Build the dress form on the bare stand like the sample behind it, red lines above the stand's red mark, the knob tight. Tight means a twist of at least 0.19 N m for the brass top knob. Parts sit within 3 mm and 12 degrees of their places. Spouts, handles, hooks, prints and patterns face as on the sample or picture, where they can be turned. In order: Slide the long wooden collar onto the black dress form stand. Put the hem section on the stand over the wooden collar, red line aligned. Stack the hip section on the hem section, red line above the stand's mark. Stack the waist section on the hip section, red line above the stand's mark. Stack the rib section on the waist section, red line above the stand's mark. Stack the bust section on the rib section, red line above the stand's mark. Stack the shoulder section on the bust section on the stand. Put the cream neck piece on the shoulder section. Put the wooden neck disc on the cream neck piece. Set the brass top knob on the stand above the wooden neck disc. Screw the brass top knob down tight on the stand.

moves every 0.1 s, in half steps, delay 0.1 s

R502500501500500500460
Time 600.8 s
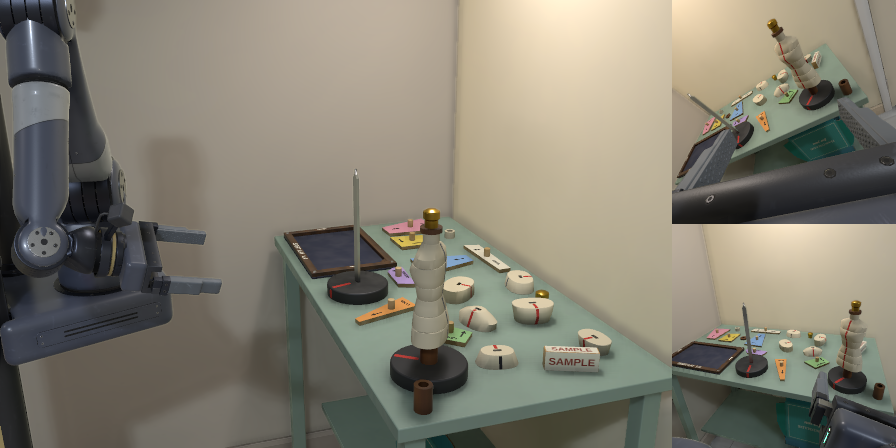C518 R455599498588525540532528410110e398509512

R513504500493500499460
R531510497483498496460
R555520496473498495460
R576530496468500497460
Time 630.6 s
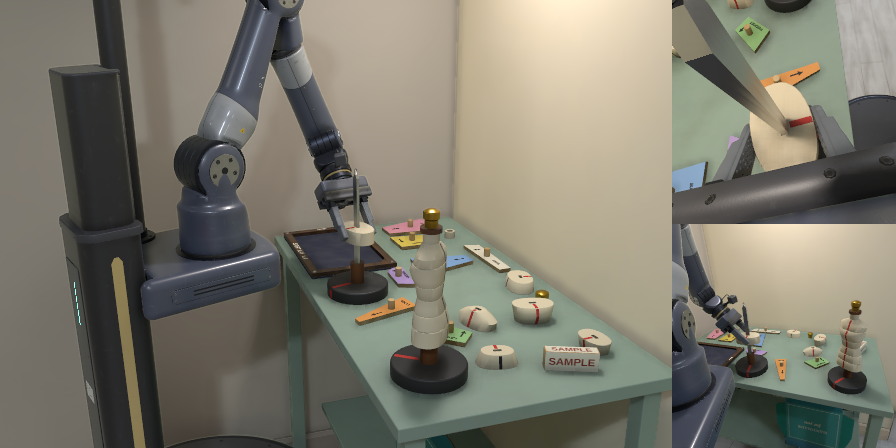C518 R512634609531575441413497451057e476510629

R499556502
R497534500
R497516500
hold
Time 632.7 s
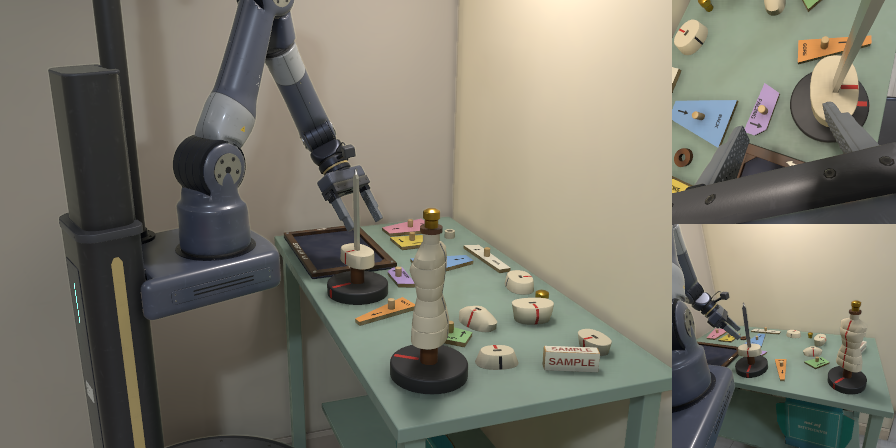C518 R520629630547579461438498422081e469506628

R566502505503462503500
R565504500503462503500
R565506497500462503500
R563506495500462503500
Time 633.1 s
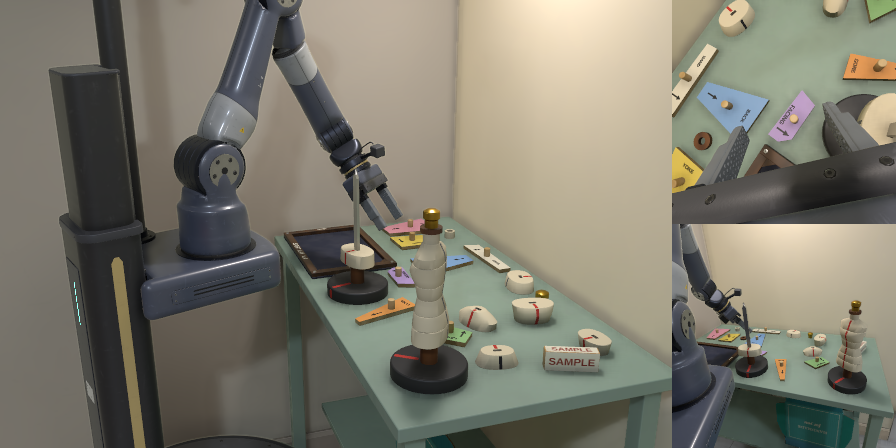C518 R534630631554581477462498407081e474507623

R562508494503462503500
R559508492503464503500
R559508489502462501500
R557508488502462501500
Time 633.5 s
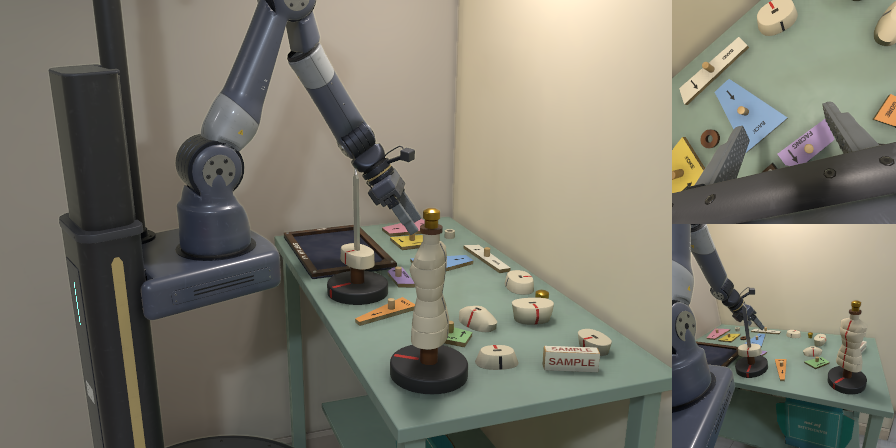C518 R547632630556582493490498401081e481509617

R556508486502462501500
R554508488502462501500
R553510487503462500500
R551508485501462498500
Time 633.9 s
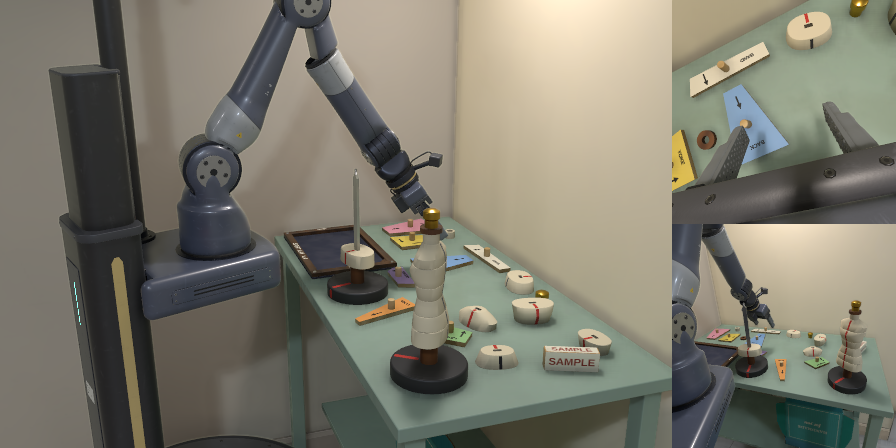C518 R559634628555583510519499402081e490512610

R550508484501464498500
R550510484504464498500
R548510483504462498500
R545510483503462497500
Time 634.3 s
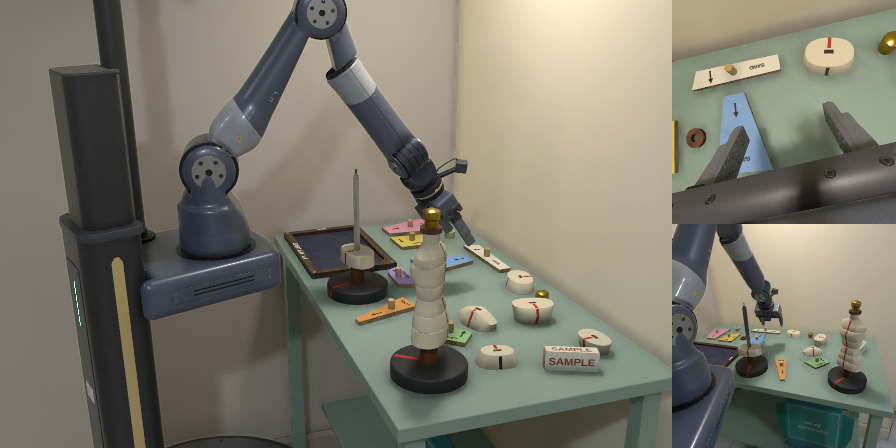C518 R570637624550582527545501411081e498518603

R545512483503462497500
R544512484504462495500
R542512483504464495500
R541512482504464495500
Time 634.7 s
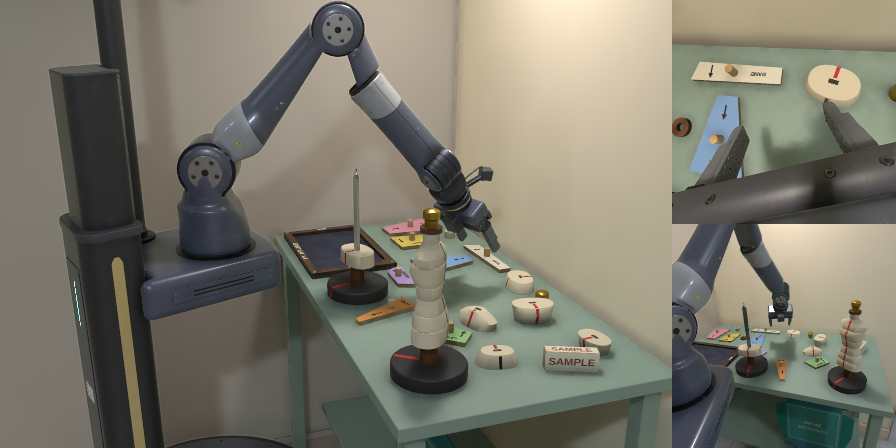C518 R580640621542580542569501428081e506526596

R541512482505462497500
R541512482507462495500
R539512481505464494500
R537512481504464495500
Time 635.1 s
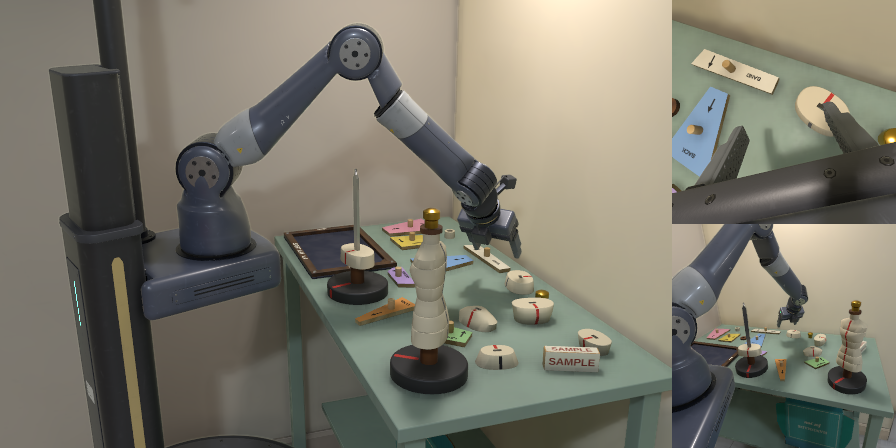C518 R589643617531577555587501450081e515538590

R535512482505462497500
R534514484507462495500
R526518488505468497500
R515524497503478497500
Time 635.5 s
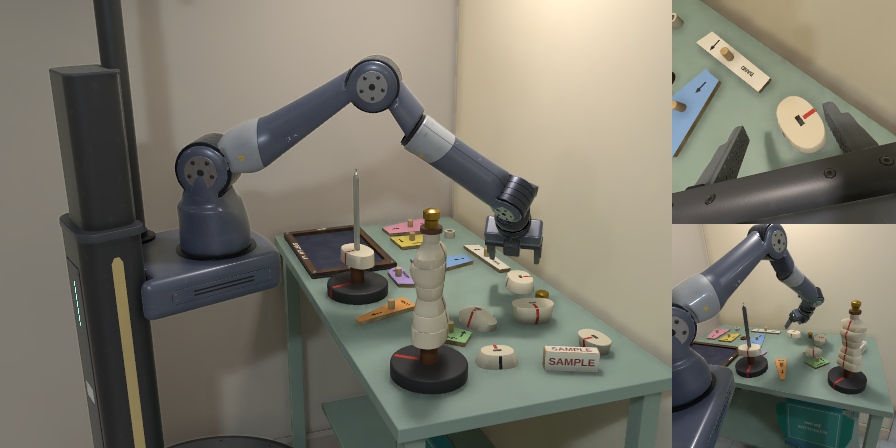C518 R597646613516575565597500476081e522553585

R506520502501488498500
hold
R499498502
hold
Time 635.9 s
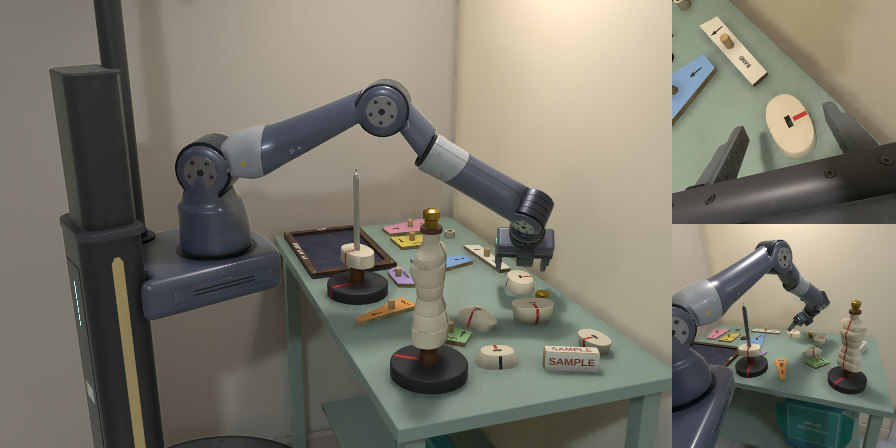C518 R598649613511574566599500484081e524558585

hold
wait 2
R497496500
hold
R497498500
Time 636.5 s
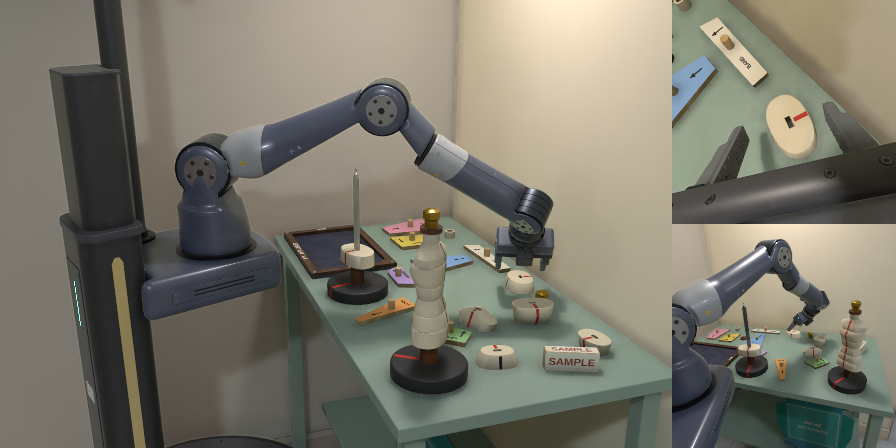C518 R598649613511574566599500483081e524557585

hold
hold
R499512504
R501528511
R501540514
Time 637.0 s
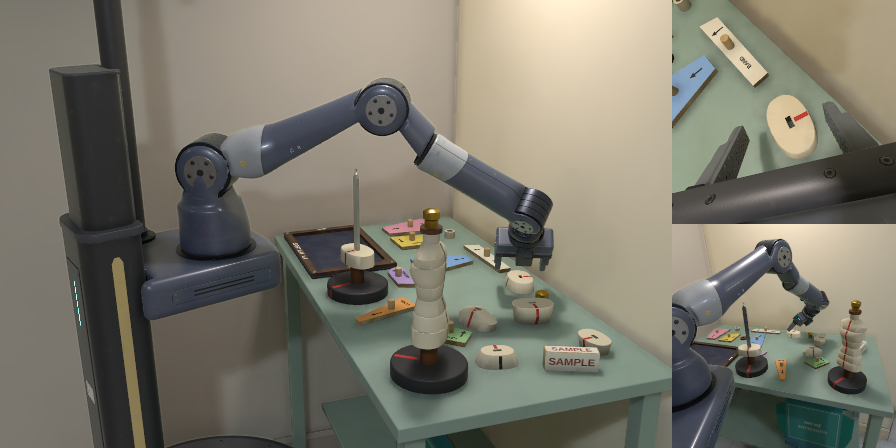C518 R598651614511574566599500483081e524559585

R501542514
R501534511
R501524508501498498500
hold
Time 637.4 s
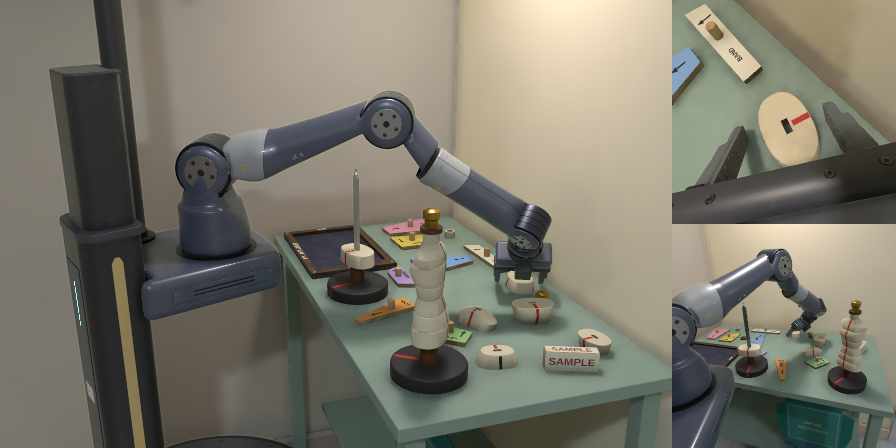C518 R599659617511574566599500484081e526566586

R499502502500500500500
hold
hold
R499498502500500500474
hold
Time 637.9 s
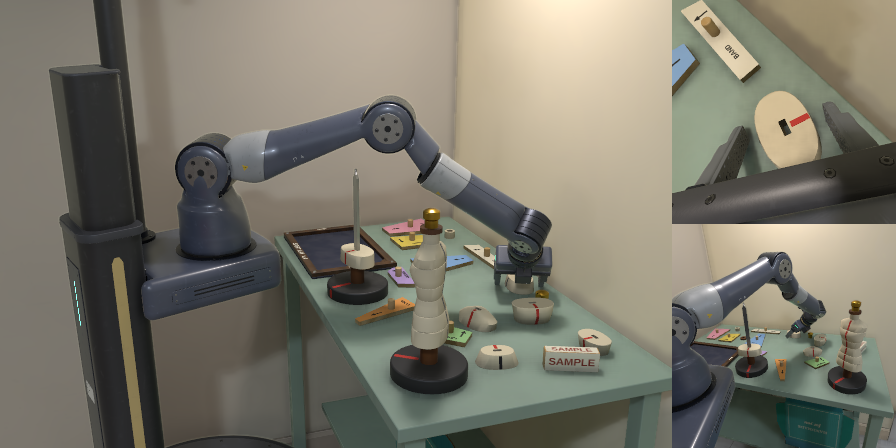C518 R599660617511574567599500484081e526566587

R498498499
hold
hold
hold
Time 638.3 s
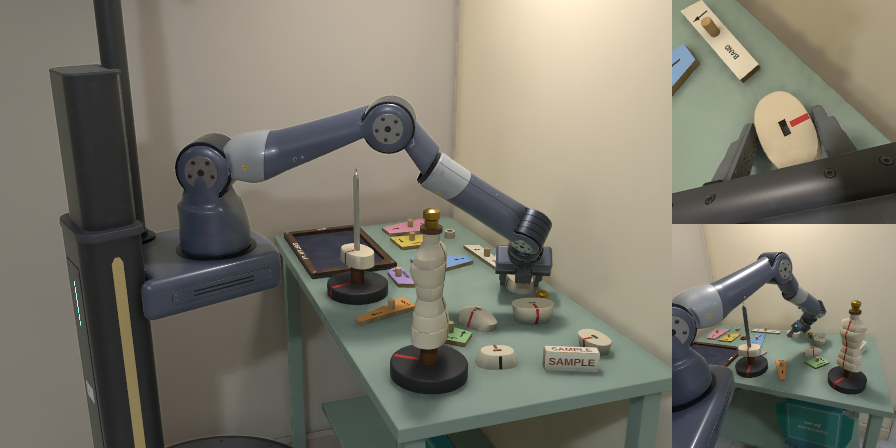C518 R599660617511574567599500484058e526566586

R497494500
R497474500500502500496
R497452500498508499500
R492442501498520499500
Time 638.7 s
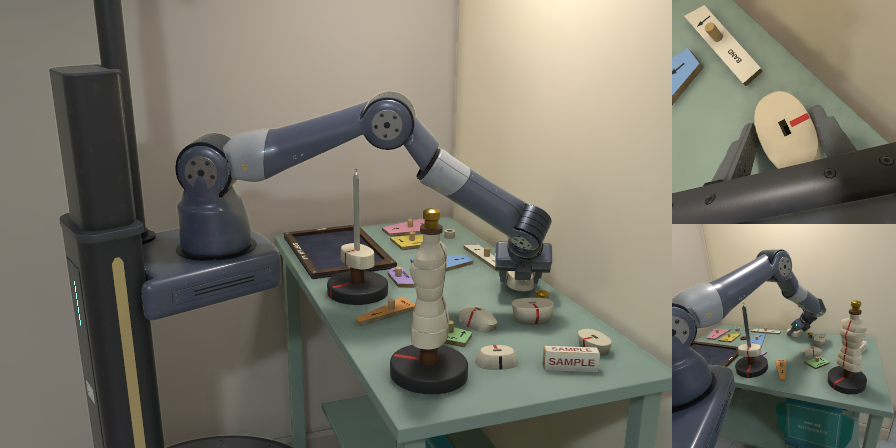C518 R599655617513574566598500481058e525561587

R480442502497530500500
R473448501499536502500
R472456500499536502500
R470460499499538502500
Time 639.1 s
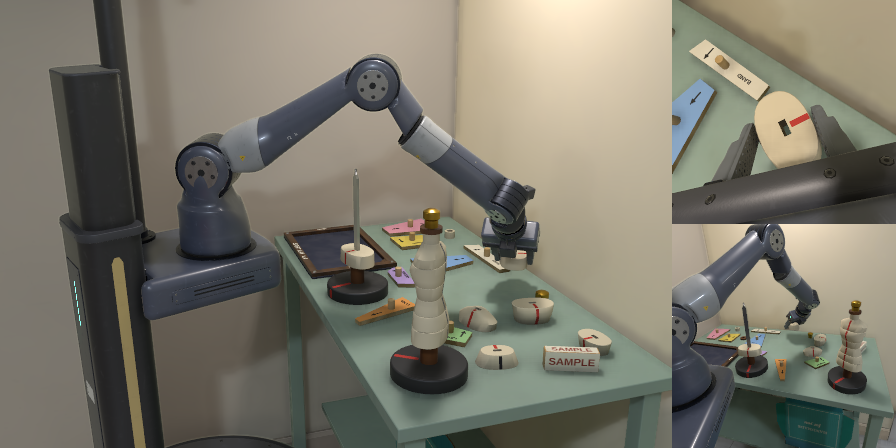C518 R594645617528575560591500458058e518543589

R469462500499538502500
R469462500499538502500
R467464499499536502500
R466464500499536502500
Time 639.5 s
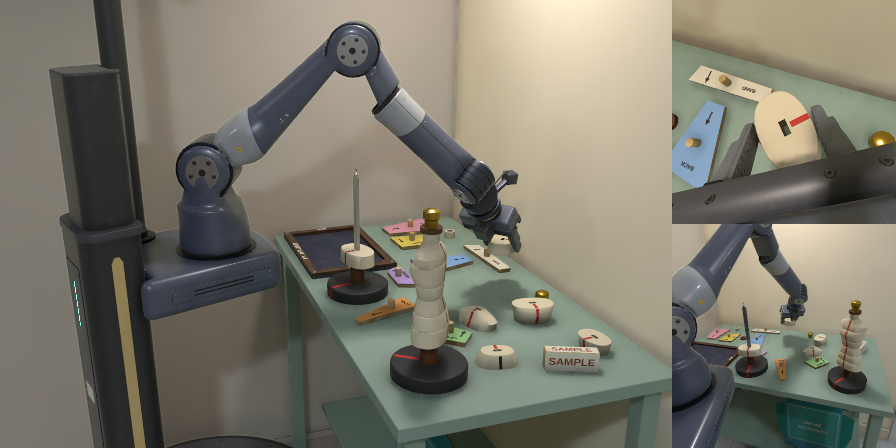C518 R588637617543576549575500434058e508529593

R466464500499538502500
R464464499498538499500
R464464496498538499500
R464464496500536500500
